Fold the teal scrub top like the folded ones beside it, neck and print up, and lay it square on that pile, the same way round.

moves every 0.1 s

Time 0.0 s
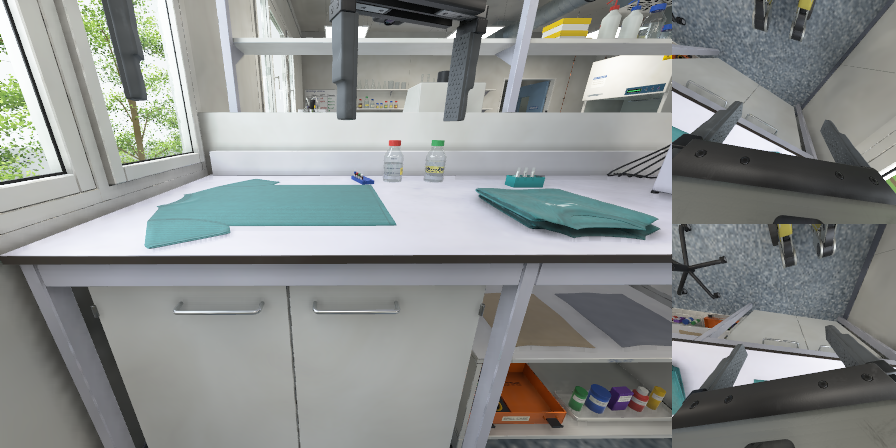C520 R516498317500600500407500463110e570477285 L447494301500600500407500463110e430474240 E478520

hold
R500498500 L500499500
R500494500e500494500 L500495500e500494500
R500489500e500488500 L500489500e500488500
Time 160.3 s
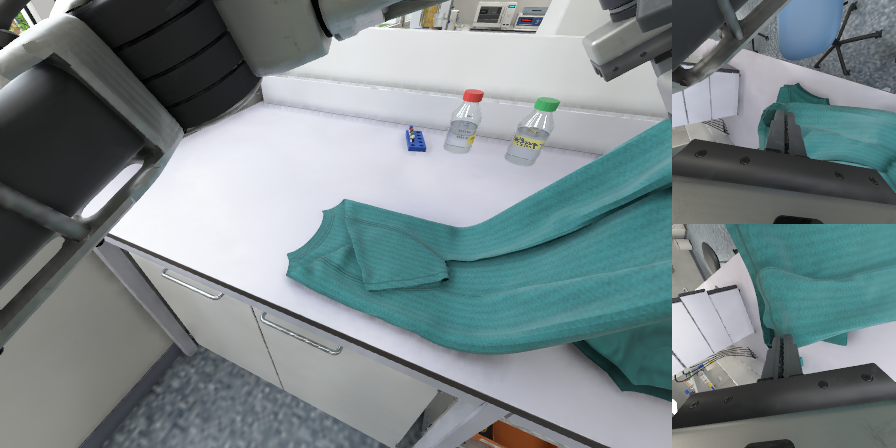C542 R600524326564571472435570530003e586483273 L579523279564571471435570529002e474505300 E506541

R486499511e485501510 L486499510
R485499511500500501500e485501510 L484500511501500501500
R484500511e484501509 L484500511
R484500511501500501500e484503509 L484500511
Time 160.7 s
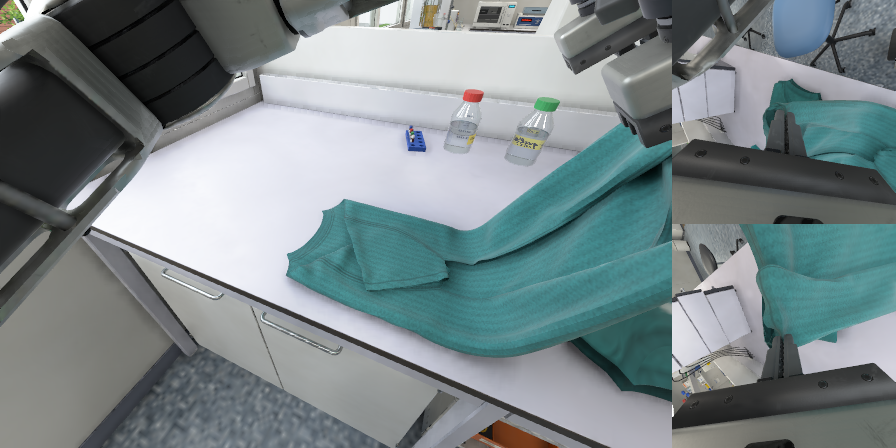C542 R593523331563573472434569530003e579483278 L572523284563573472434569530002e468506303 E506541

R483501512501499501500e484503509 L483500512500500501500
R482501513502498500500 L482501512500500502500
R481502513503498500500 L481502512
R481504513503498500500 L481504513501500502500
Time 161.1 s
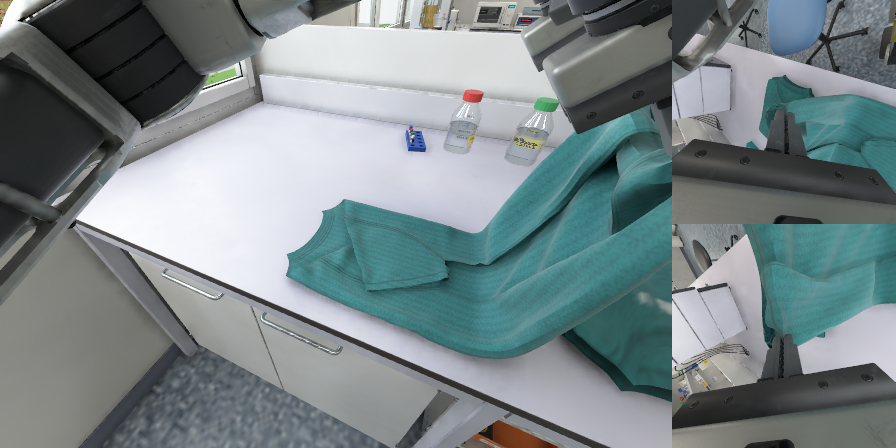C542 R586524336563574474433568530003e572485282 L565524288562574472433568530002e462507305 E506541

R481505513503498501500 L481505513
R481506512503498501500 L481506512501501502500
R481506512503498500500 L481507512
R481507512503497500500 L481508511500500502500e483502503
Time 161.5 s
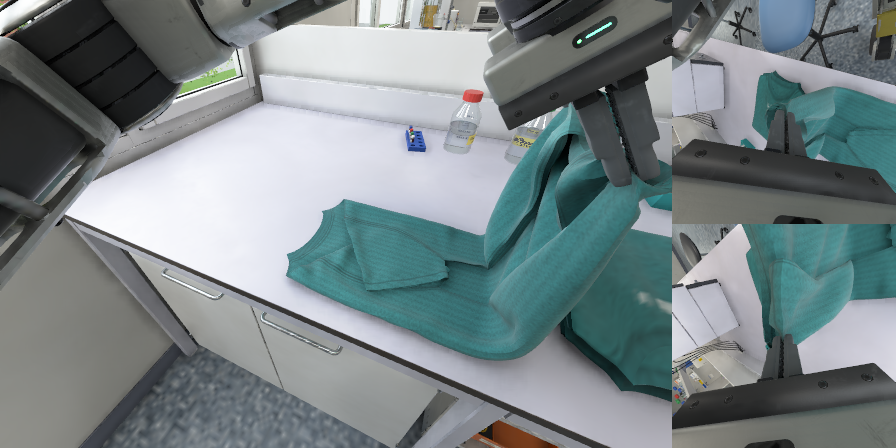C541 R577526342562575480431565531003e566488285 L556526295560576473431565531002e455509308 E506541

R482508511504497501500 L482508511501499502500
R483509509504498501500 L483508510501500502500
R484509508504498501500 L484510509501500502500
R485510509504498501500e490502502 L485511509501500502500
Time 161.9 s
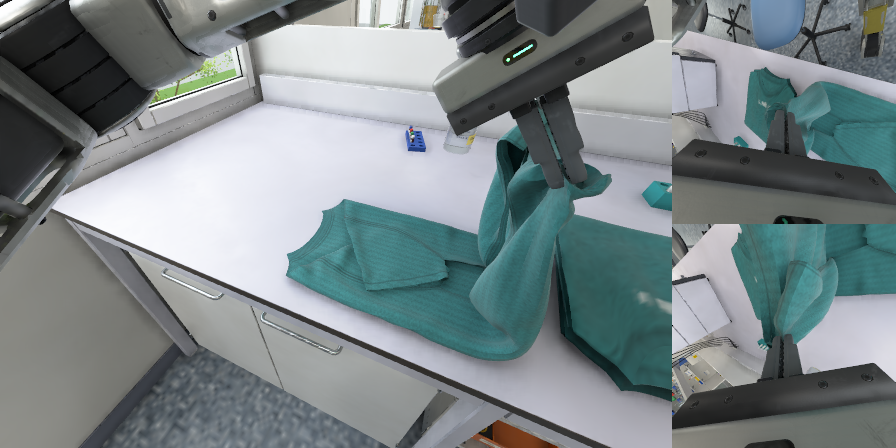C542 R569530346562577487429563532003e563490287 L548530299558577474429563532002e448511309 E506541

R485511508503498501500 L486512508501500503500
R486512507503498501500 L486512506
R488512507503498501500 L487512506501500502500
R489512506503498501500 L488512506501500502500
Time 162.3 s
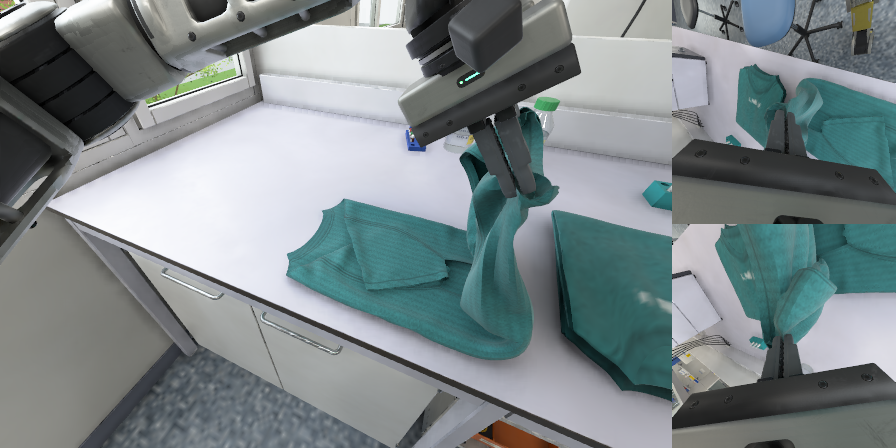C542 R564535350561579492427560533003e559491288 L542535302555580476427560533002e443513309 E506541

R489511505503498501500 L489511505
R490511504503498501500 L490511504500500502500
R491510503 L492510504
R495506502501499500500 L495506502501500501500
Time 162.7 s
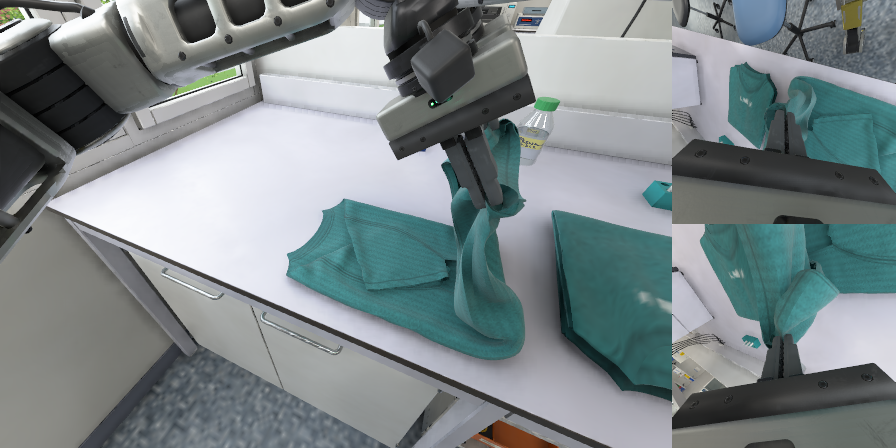C542 R559540352561579496426558533003e558492289 L538540304553581476426559533002e440515310 E506541

hold
hold
hold
hold
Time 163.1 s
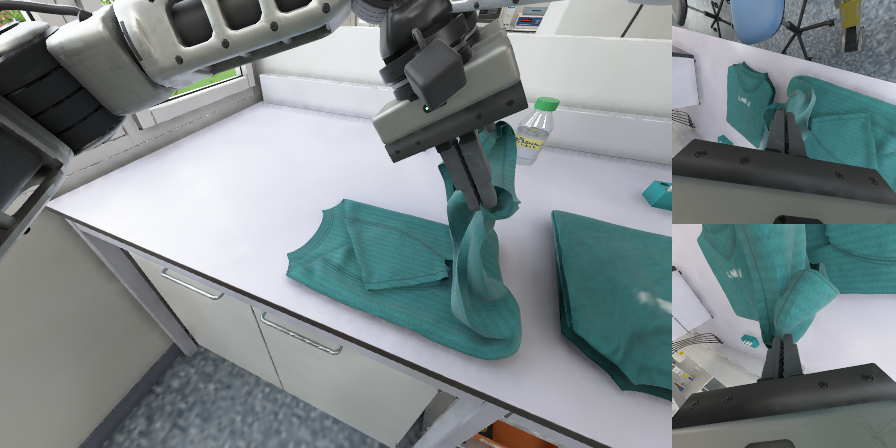C542 R559540352561579497426558533003e558492289 L538540304553581477426558533002e439515310 E506541

hold
hold
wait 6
R500497500 L500497500
R499494500501500500500 L499493500
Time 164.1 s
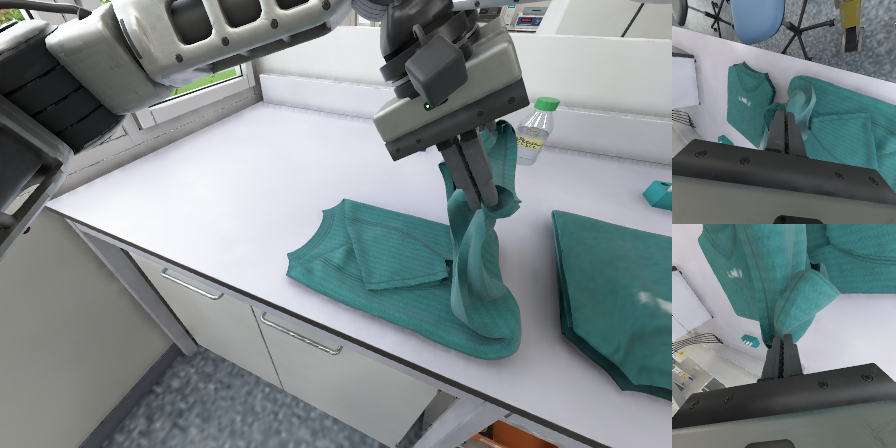C542 R559539352561579497426558533003e558492289 L538539304553581476426558533002e439515310 E506541

R499492500 L499490499
R499491500501499500500 L499488499
R499489500501499500500 L499486499
R499487500502499500500 L498485499e501491498
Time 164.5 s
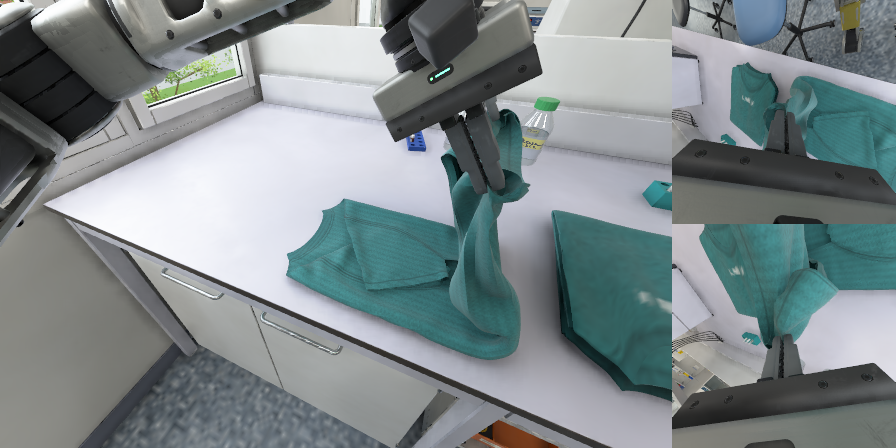C542 R558535352561580499425557534003e558491288 L537534304553581477426558533002e440513309 E506541

R498486500502499500500 L498485498e499489497
R498487500502499500500 L498485499
R499489500 L498486499
R500490500501499500500 L499487499
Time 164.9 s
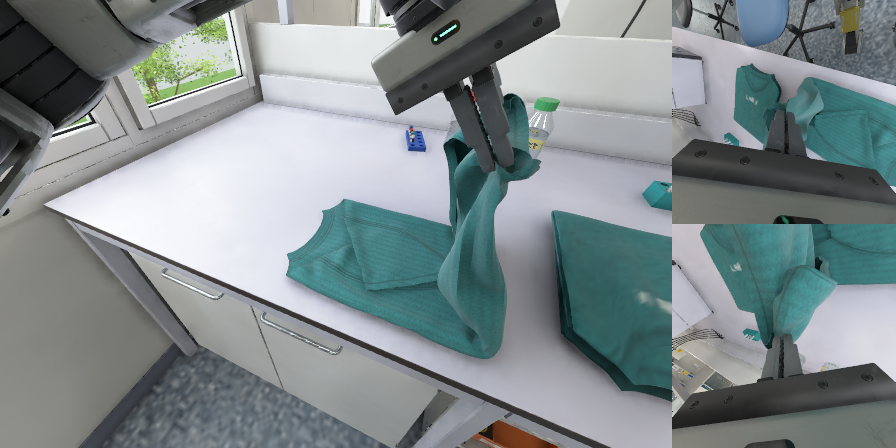C542 R558530352561580501425557534003e558489287 L536529303553581477426558533002e440509308 E506541

R499491500 L499490499499501500500
R499493500501499499500 L499492499
L499495500500500500500
R500499500
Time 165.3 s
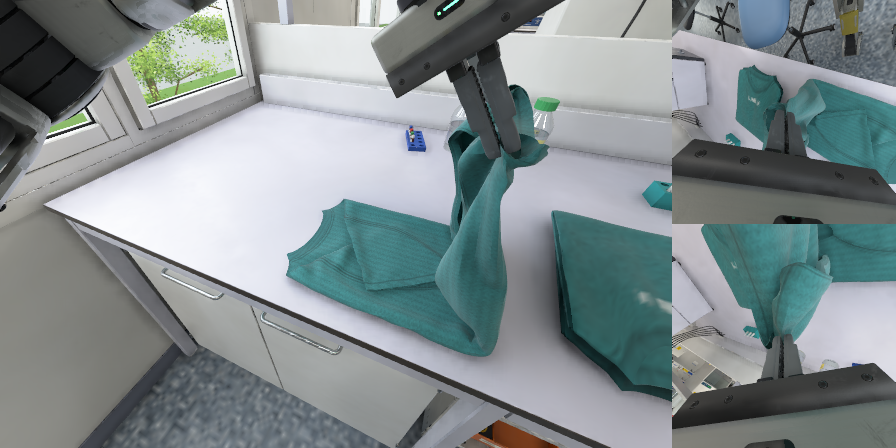C542 R558528352561579503425557534003e557487286 L536525303553581476426558533002e440508308 E506541

hold
hold
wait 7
R501500500 L501500500 B500500502
R502500499500501500500 L502500499 B500500504
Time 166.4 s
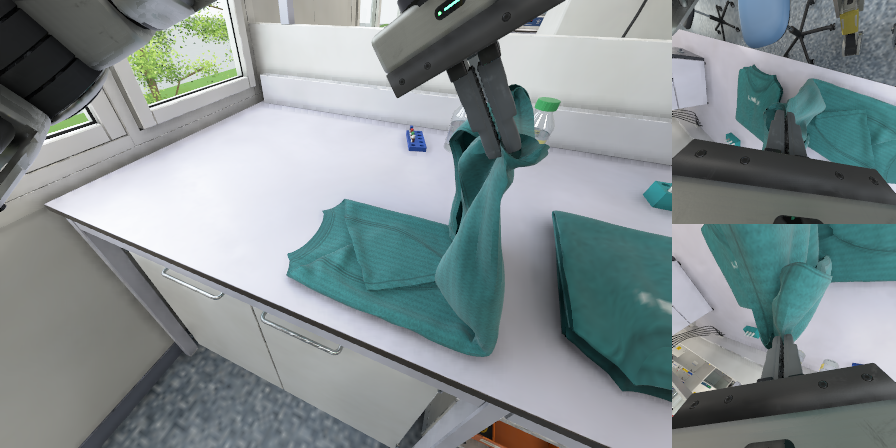C542 R558528352561579503425557534003e558487286 L536525303553581476426558533002e441508308 E506541

R502500499 L502500499500501500500 B500500505
R503500498500501500500 L502500499 B500500507
R505500498e502496497 L503500498500501500500 B500500509
R507499497500501500500 L504500498500501500500 B500500511
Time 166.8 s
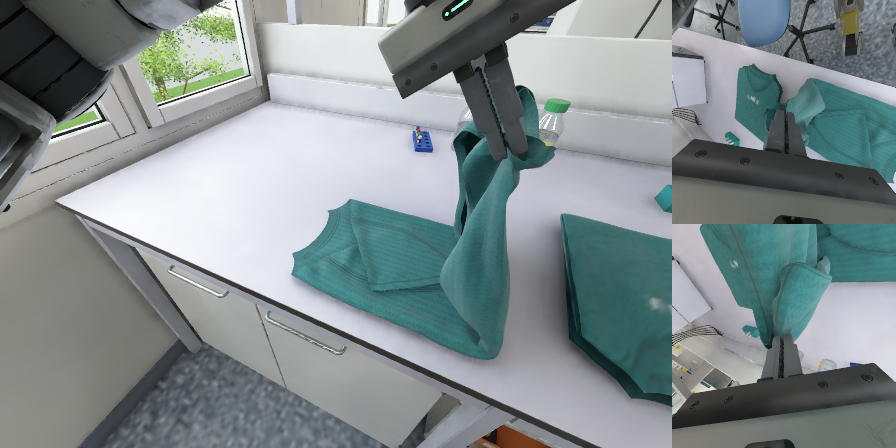C542 R560528351561579502425557535003e559487285 L537525302553581475426558534002e442508308 E506541

R508499496500502500500 L505500498500502500500 B500500513
R510500496500503500500 L506500497500503500500 B500500515
R511500495500503500500 L507500496 B500500516
R513500493500503500500 L508500496500502500500 B500500518
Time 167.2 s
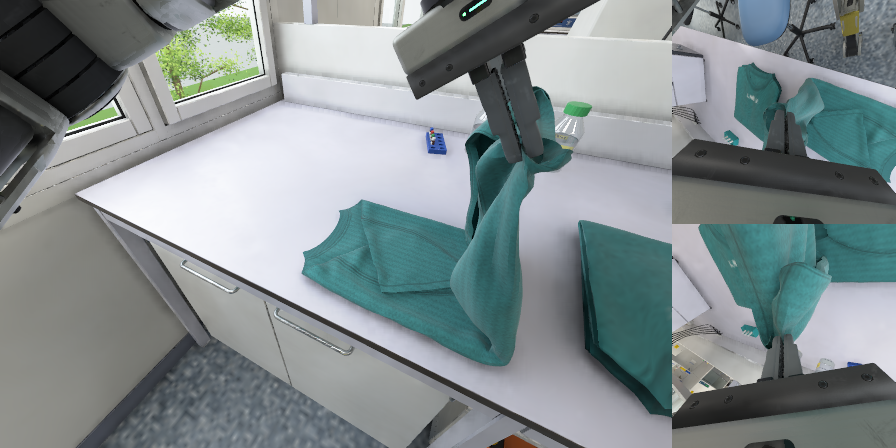C542 R564527349561579500427557538003e562486284 L540525301552581473427558537002e445508308 E506541

R514500492500503500500 L509500495500503500500 B500500519
R515500492500503500500 L509500495500504500500 B500500520
R516500492500504500500 L510500494500504500500 B500500521
R518500490500504500500 L511500494500504500500 B500500522
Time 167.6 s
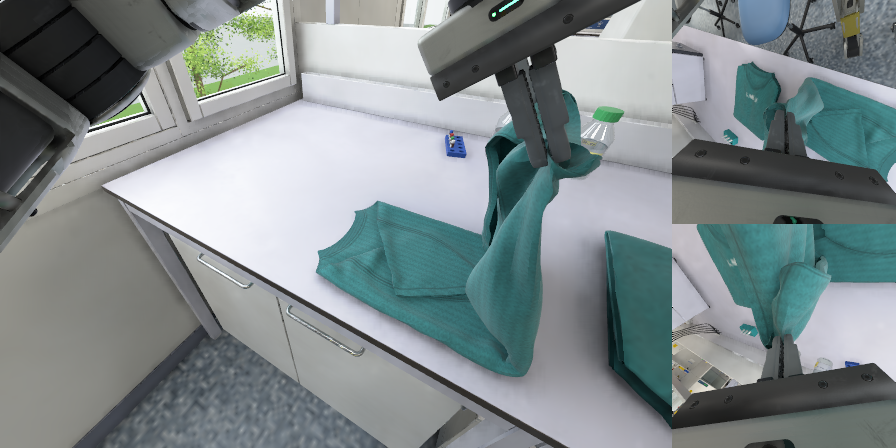C542 R571528345561579496429557542003e568484281 L544525299550581471430558541002e450507308 E506541

R518500489500504500500e513493491 L512500493500504500500 B500500523
R519499489500504500500 L512500493500504500500 B500500524
R519499488500504500500 L512500492500504500500 B500500524
R519500487500505500500 L512500492500505499500 B500500524
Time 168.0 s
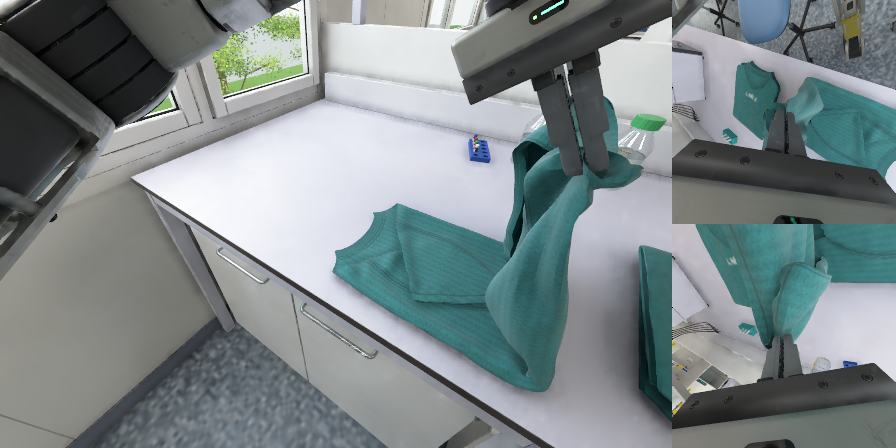C542 R579528340561579493431556546003e574482278 L549525296548581467432558545002e456508307 E506541

R520500487500505500500 L513500491500505499500 B500500524
R520500486500505500500 L512500491500505500500 B500500524
R519500485500505500500 L512499491500505500500 B500500524
R519500485500505500500 L512499491500504500500 B500500524
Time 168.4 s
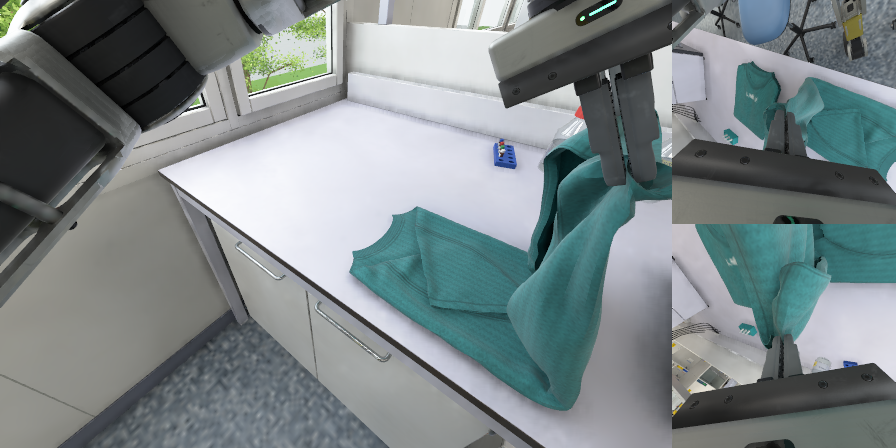C542 R587528334560579488435556551003e581481273 L555525292546581464436558550002e463508306 E506541

R519499486500505500500e512496488 L512500491500504500500 B500500523
R518500486500504500500 L512500490500505500500 B500500522
R517500485500504500500 L511500490500505500500e513496494 B500500521
R517500485499505500500 L510500491500504500500 B500500521
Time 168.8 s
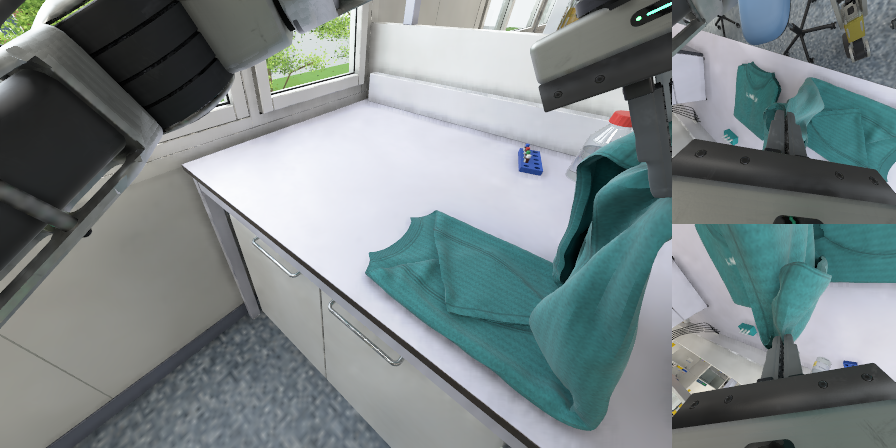C542 R595528327559579485439556555003e587479268 L560525287543581461440558555002e469507304 E506541

R516499485500505500500 L510500491500504500500 B500500520
R514500486500504500500 L510500491500504500500 B500500518
R514500486500503500500 L509500491500504500500 B500500516
R514500487500504500500 L508500492500504500500 B500500515
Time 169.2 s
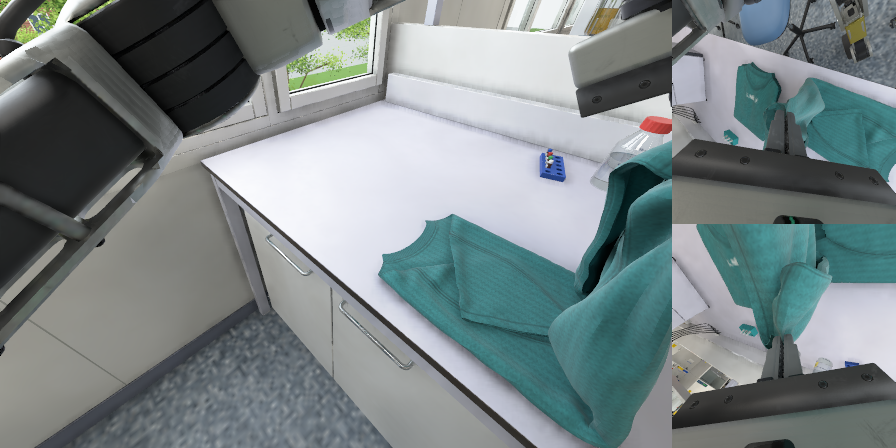C541 R601528321558580481442556559003e592479264 L564525284541581458443558558002e474506301 E506541

R512500488500504500500 L507500493500503500500 B500500513
R510500490500503500500 L507500493500503500500 B500500511
R509500490500502500500 L506500493 B500500510
R508500491500502500500 L505500494500502500500 B500500508
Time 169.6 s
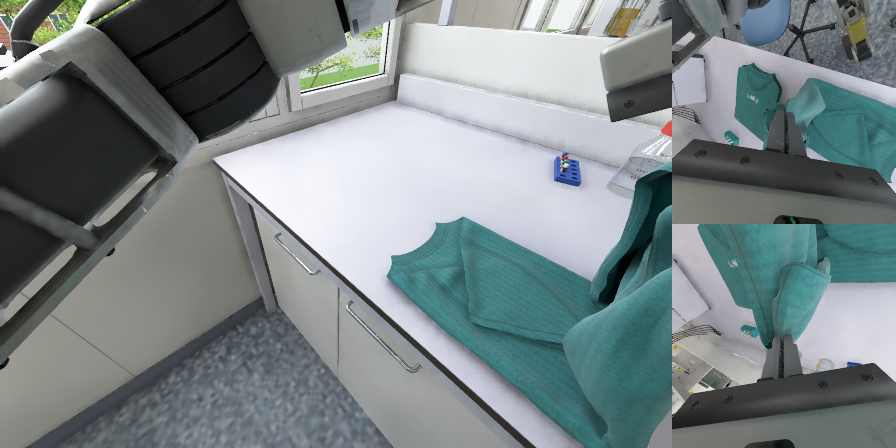C542 R606528317557580479444556561003e596479260 L566525281539581457445558560002e478506299 E506541

R506499493500502500500 L504500496500502500500 B500500506
R505500494 L503500496500502500500 B500500504
R505500495500501500500 L503500497
R504500496500501499500 L502500498500501500500
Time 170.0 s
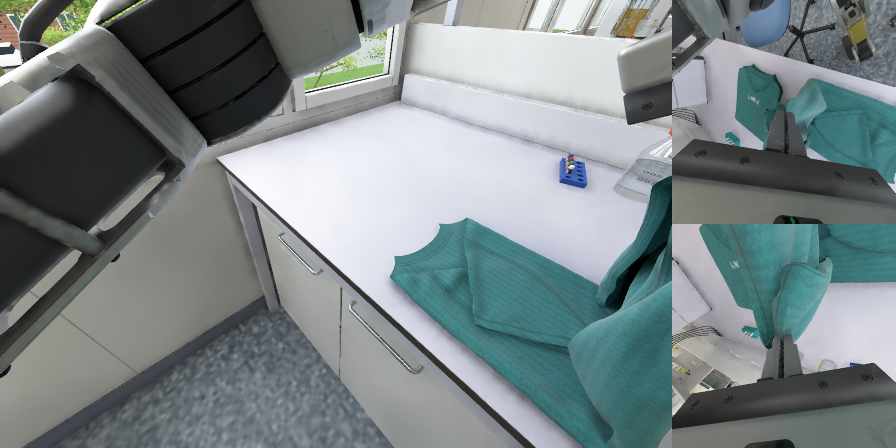C542 R608528314556580477446556562003e598480258 L568525279538581456447558561002e480506298 E506541

R503500498500501499500 L502500498
R502500498500501500500
hold
hold
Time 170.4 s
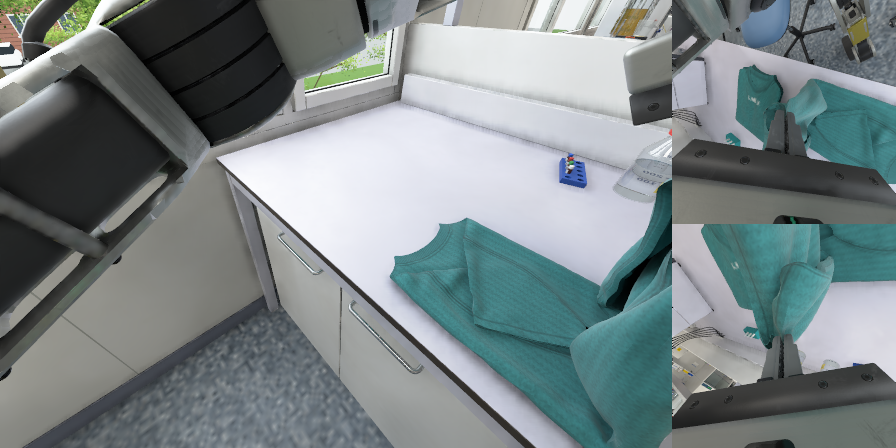C542 R609528313556579477447556563003e599480257 L568525279538581456447558562002e480506298 E506541

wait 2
E495501
E474503
E443506
E414510
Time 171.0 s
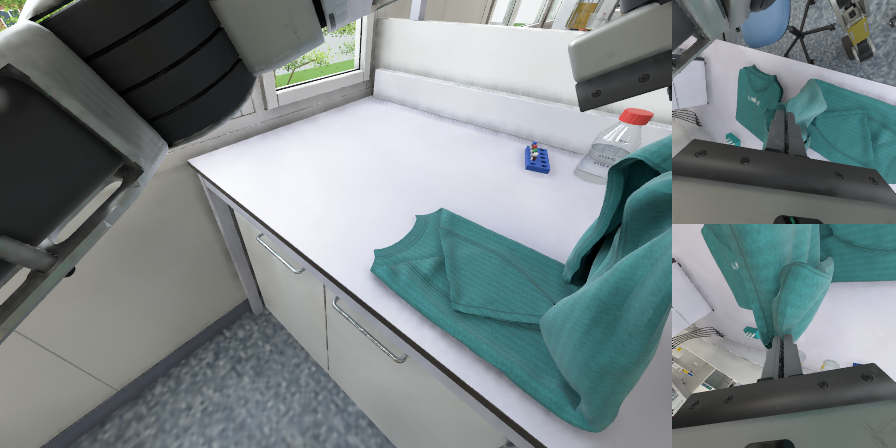C542 R596527328559579485438556555003e594479271 L561525288543581461439558554002e471506295 E498542

E401511
E409510
E438507
hold
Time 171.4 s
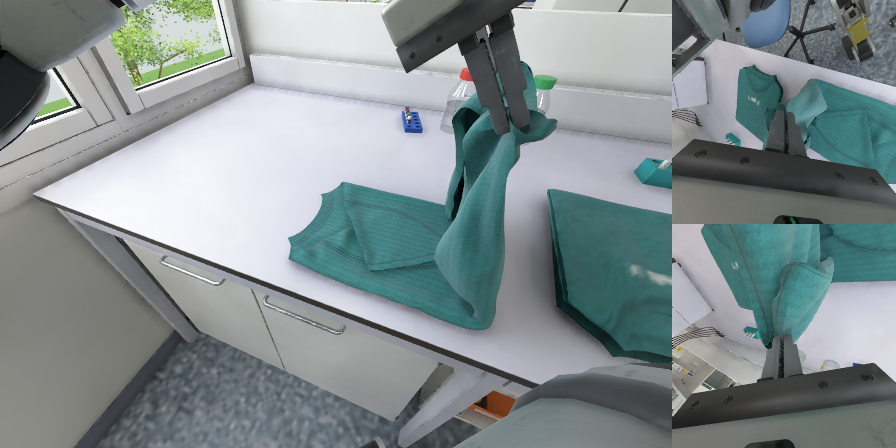C545 R558526355561579505424556532003e575479300 L538524306554581478425558531002e451505282 E478544

hold
hold
hold
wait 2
R495502502 L495502502
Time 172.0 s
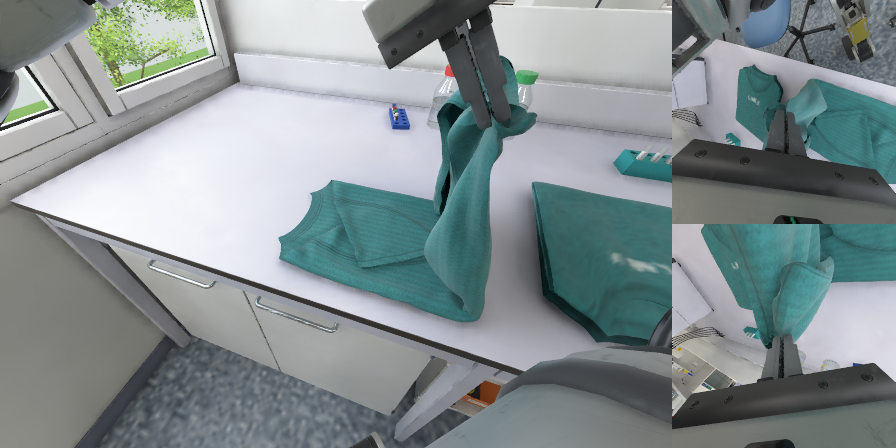C545 R552526357560579507422556528003e572479303 L534524307555581480423558527002e449505280 E476545

R490504504e493505508 L490505504
R486505506e492508511 L487507505
R486506506500500499500e490507510 L487508506
R486506505 L487508505
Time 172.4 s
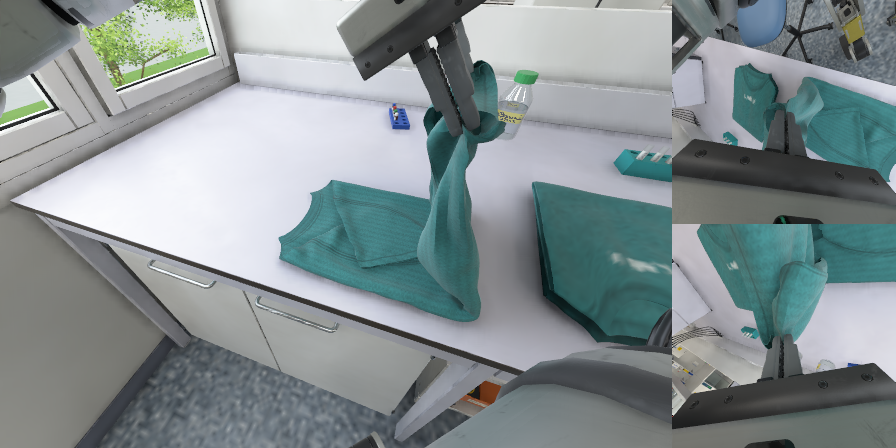C545 R547529360561579507423557528003e568481307 L529527309555581480424558527002e445507281 E476545

R485507506501499499500 L485509506
R484508506 L484510506
R483509507 L484511506
R483510506 L484511506
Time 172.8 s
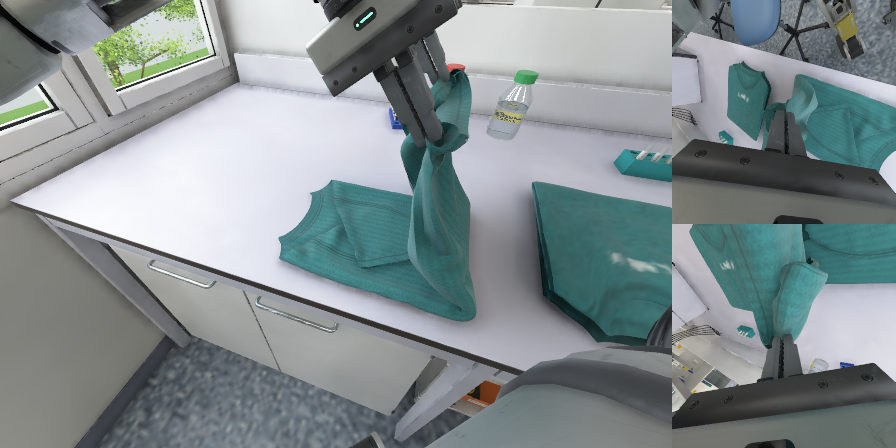C545 R540532362561578508423557528003e561482311 L522531312555581480424558527002e439511281 E476545

R483511506 L484512506
R483512507501499499500 L483513507
R483512507 L483514507
R483513506 L483515506
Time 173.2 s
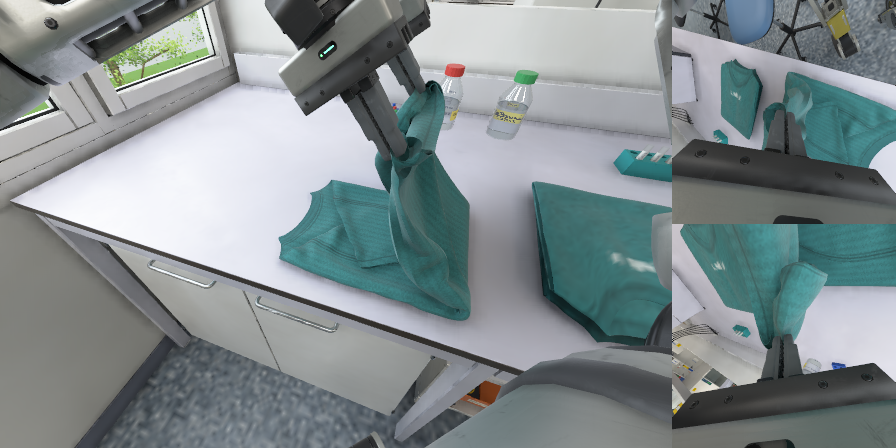C545 R533537365562578509423558528003e554485314 L515537315555581480424558527002e434515281 E476545

R483514506 L483516506
R484516506500499499500 L484516506
R484517506 L484517506500500499500e486509498
R484518506500500499500 L484518506
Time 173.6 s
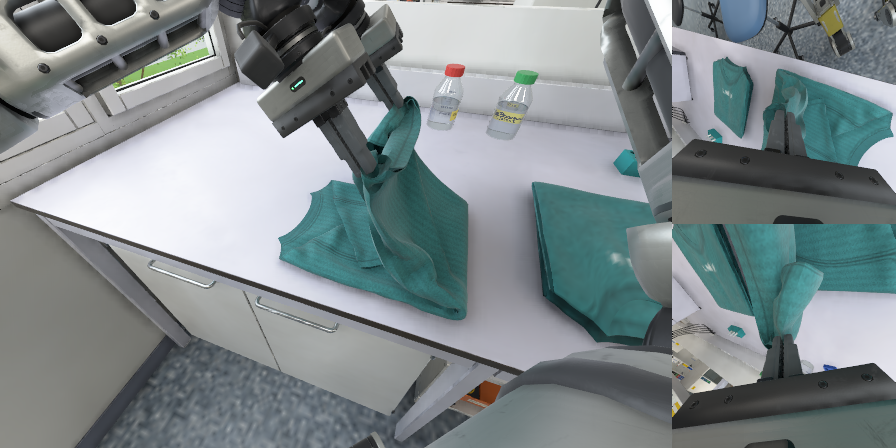C545 R525545368563577510424559527003e547490317 L508545318556581480424559527002e428519281 E476545

R484518505500500499500 L484519505
R486519505501499499500 L485519505499500499500
R487519505501499499500 L486519505
R487519505 L487519504
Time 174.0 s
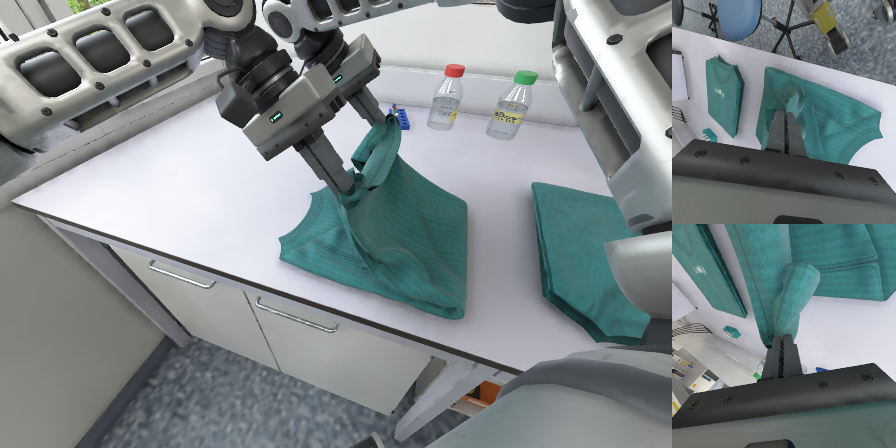C545 R519553370564576510425560527003e540495320 L502553320557580480425560527002e423525280 E476545

R488519505500500499500 L488519504
R489518504 L489518504500500499500
R490518503500499499500 L490518504
R491518503 L490518503500500499500
